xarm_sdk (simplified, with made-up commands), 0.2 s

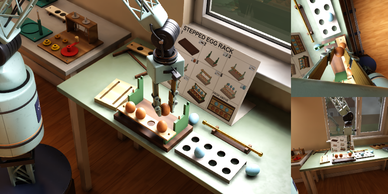R 655 -350 165, 2 -1 -100, -98 -21 -2, 42. Base. Camera 320 -1686 1390, 14 75 -65, 98 -18 1
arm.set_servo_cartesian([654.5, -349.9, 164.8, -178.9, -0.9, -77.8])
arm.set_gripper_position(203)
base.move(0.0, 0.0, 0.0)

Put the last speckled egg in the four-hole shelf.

arm.set_servo_cartesian([617.7, -326.5, 140.4, -180.0, 0.1, -73.5])
arm.set_gripper_position(191)
base.move(0.0, -0.1, 0.0)
